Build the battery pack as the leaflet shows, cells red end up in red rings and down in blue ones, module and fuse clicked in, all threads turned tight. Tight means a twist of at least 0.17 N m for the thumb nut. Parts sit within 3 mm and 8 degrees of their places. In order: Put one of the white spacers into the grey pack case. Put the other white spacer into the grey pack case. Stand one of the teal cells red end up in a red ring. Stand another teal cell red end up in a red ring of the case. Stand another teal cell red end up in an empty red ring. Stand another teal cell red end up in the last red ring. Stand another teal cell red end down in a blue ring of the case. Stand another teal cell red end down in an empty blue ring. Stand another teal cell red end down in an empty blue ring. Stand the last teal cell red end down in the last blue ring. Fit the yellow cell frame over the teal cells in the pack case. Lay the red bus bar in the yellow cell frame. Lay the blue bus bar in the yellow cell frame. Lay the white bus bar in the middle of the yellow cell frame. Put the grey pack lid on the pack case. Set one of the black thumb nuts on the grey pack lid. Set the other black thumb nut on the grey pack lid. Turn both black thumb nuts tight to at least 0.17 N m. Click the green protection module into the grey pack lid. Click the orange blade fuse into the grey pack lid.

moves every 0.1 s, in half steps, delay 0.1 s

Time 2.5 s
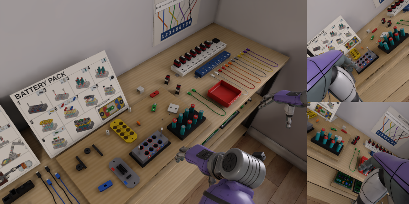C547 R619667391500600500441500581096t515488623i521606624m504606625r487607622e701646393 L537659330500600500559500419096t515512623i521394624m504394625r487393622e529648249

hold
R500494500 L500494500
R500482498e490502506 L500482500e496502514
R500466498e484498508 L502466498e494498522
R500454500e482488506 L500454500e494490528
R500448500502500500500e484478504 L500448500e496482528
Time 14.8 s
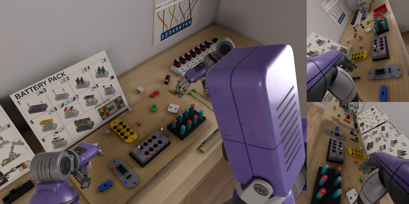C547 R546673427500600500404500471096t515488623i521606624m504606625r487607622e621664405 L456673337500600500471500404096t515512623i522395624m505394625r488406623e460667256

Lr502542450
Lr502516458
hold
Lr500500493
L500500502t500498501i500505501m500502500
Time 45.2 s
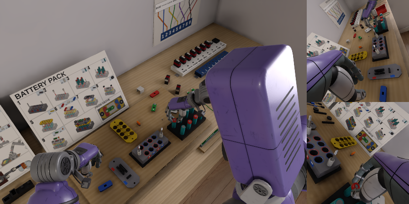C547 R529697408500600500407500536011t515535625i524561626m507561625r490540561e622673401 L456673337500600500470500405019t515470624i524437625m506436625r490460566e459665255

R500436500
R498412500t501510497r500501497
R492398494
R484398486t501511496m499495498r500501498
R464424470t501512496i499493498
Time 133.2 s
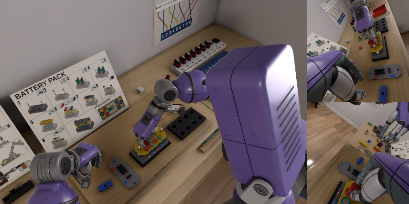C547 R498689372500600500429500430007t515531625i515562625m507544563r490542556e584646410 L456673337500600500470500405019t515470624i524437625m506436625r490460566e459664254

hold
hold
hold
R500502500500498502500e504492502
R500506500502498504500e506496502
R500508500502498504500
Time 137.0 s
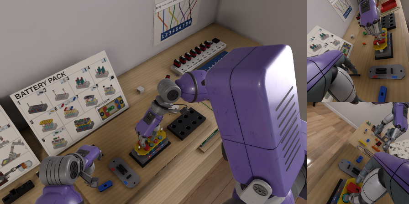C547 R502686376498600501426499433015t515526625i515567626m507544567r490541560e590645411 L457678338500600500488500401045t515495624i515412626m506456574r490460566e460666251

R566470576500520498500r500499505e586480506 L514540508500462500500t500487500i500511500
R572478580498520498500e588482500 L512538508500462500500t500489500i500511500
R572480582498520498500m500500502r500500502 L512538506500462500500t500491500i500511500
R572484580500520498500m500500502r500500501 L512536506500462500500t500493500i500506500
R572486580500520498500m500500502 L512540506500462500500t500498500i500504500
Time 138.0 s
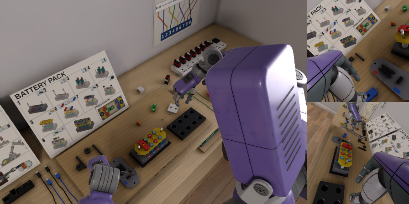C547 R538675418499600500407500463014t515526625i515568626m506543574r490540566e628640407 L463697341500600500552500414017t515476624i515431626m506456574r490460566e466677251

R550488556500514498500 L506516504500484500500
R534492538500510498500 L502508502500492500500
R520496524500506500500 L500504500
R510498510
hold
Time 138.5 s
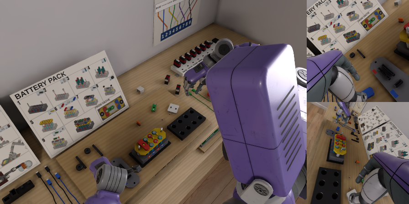C547 R546674427500600500404499471014t515526625i515568626m506543574r490540566e633639405 L464699342500600500558500419018t515476625i515430626m506456575r490460566e467679252

R500500500
hold
L500502500
L500514500
L502530498
L502542498500502500500
L502546500
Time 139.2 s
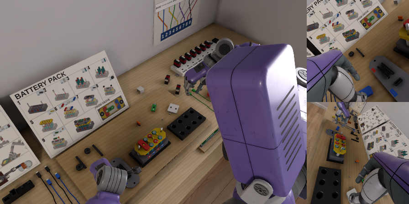C547 R546674427500600500404500471014t515526625i515568626m506543574r490540566e633639405 L464703342500600500558500418018t515476625i515430626m506456575r490460566e468681251

L500538500500502500500
L500526500t500496500i500504500
L500512500t500494500i500506500
L500506500t500494500i500506500
L500502500t500495500i500507500
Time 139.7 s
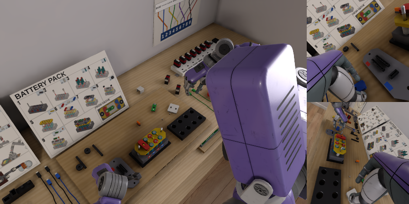C547 R546673427500600500404500471014t515526625i515568626m506543574r490540566e633639405 L464711342500600500557500418012t515472625i515435626m506456575r490460566e470682249

Lt500495500i501507500
Lt500499499i500504499
Lt500494498i501508497m500500499r500500499
Lt501488496i502513495m500500497r500500497
Lt502484495i503515495
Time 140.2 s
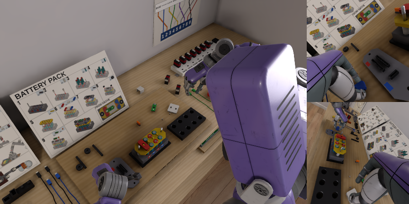C547 R546674427500600500404500471014t515526625i515568626m506543574r490540566e633639405 L464711342500600500557500418008t515470624i515438626m506456574r490460566e470682249

Lm500500497r500500497
Lm500500497r500500497
Lm500500497r500500497
Lm500500497r500500497
L502498500
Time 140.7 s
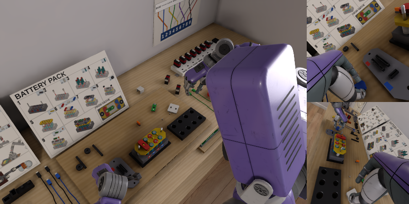C547 R546674427500600500404500471014t515526625i515568626m506543574r490540566e633639405 L464711342500600500557500418007t515469624i516439626m506456569r490460561e470682249

L502486502500506500500m500500497r500499497
L506470506500512500500
L518454518500524500500m500500497r500499498
L534444530500534500500
L544444540500540500500m500499497r500499499
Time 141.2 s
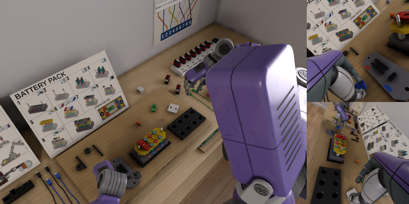C547 R546673427500600500404500471014t515526625i515568626m506543574r490540566e633639405 L467704344500600500546500411007t515469624i516438626m506456565r490459557e467680253

L550450544500540500500
L554454548500540500500
L554458548500540500500i501514495r500499499
L556458550500540500500
L556458550500540498500
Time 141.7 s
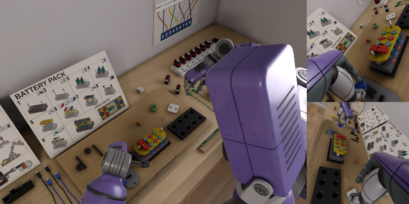C547 R546673427500600500404500471014t515526625i515568626m506543574r490540566e633639405 L480691356499600500512500401007t515469624i516439625m506455563r490457556e464677270

L554458550500540498500
L554458550500540500500
L554460548500540500500
L556460548500540500500
L554460548502538498500
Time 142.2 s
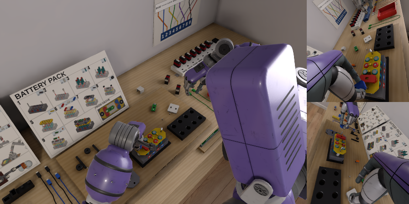C547 R546673427500600500404500471014t515526625i515568626m506543574r490540566e633639405 L494681369500600499476499403007t515469624i515438625m506455563r490457556e466672290

L554460548502540498500
L554470548500538500500
L556484550500538500500
L546518540500538500500
L532548528502536500500
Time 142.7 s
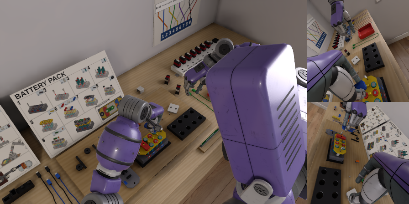C547 R546673427500600500404500471014t515526625i515568626m506543574r490540566e633639405 L507673381500600499447499415007t515469624i515438625m506455563r490457556e470666305

L516564514502528500500
L504562504500518500500
L500548500
L500530500
L500520500502500500500
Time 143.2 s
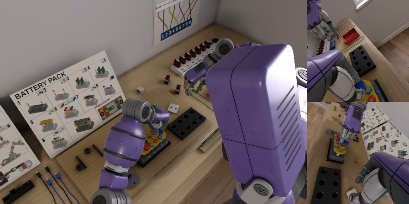C547 R546674427500600500404500471014t515526625i515568626m506543574r490540566e633639405 L511687385500600500430499429007t515469624i515438625m506455563r490457556e475673307

L500514500
hold
L500502500
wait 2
L500502500
L500504502
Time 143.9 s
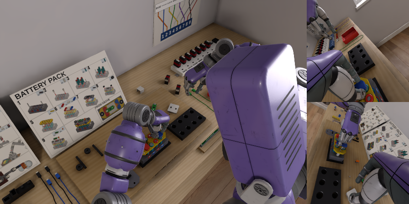C547 R546674427500600500404500471014t515526625i515568626m506543574r490540566e633639405 L511690385500600500430500429007t515469624i515438625m506455563r490457556e475674306

L502506502
L502506502
L502506502502500500500
L500506502
L500508500
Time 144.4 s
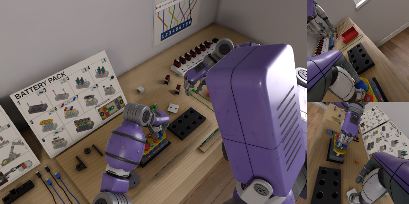C547 R546674427500600500404500471014t515526625i515568626m506543574r490540566e633639405 L512691385500600501430500429007t515469624i515438625m506455563r490457556e475674306

L500508500
L500508500
hold
L500504500t501493498i501507498
Lt499500500i500501500
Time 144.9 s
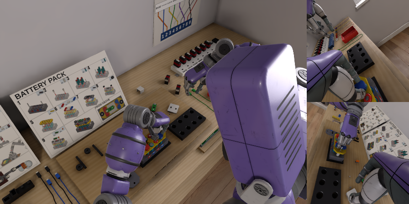C547 R546674427500600500404500471014t515526625i515568626m506543574r490540566e633639405 L512693385500600501430501429007t515469624i515438625m506455563r490457556e476675305

L500502500t500501500i500499500
Lt500501500i500498500
Lt500502500i500498500
Lt500503500i500498500
Li500498500
Lt501503500
